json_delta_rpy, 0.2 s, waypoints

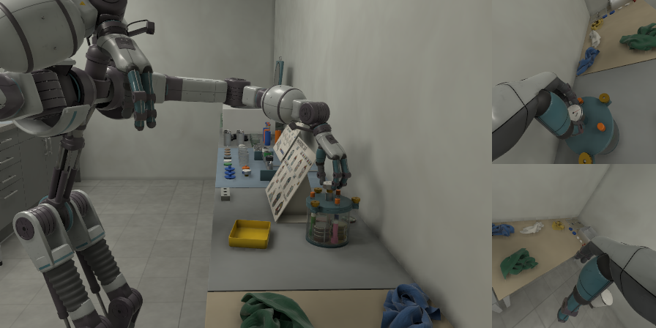R 461 -387 1298, -1 1 -100, 75 -66 -1, 119, tips 21 -14 152, 30 130 154, 6 130 155. L 803 258 1010, 1 0 -100, -78 63 0, 40, tips 25 -28 153, 34 -89 155, 8 -89 154. Base. Camera 953 -1176 1417, -29 93 -24, 95 30 1

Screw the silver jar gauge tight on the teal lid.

{"right": {"position": {"x": -0.1, "y": 0.8, "z": 1.0}, "rotation": {"roll": 0.0, "pitch": 0.0, "yaw": 0.1}, "thumb": {"thumb_x": -0.1, "thumb_y": 0.1, "thumb_z": 0.0}, "index": {"index_x": 0.0, "index_y": -0.1, "index_z": 0.0}, "middle": {"middle_x": 0.0, "middle_y": -0.1, "middle_z": 0.0}}, "left": {"position": {"x": -0.7, "y": -0.8, "z": 0.0}, "rotation": {"roll": 0.0, "pitch": 0.0, "yaw": 1.0}, "grip": 0.22, "thumb": {"thumb_x": -5.0, "thumb_y": -22.0, "thumb_z": -6.0}, "index": {"index_x": -1.3, "index_y": 14.1, "index_z": -3.0}, "middle": {"middle_x": 0.4, "middle_y": 11.6, "middle_z": -3.8}}, "base": {"forward": 0.1, "left": -0.6, "turn_left": 0.0}}
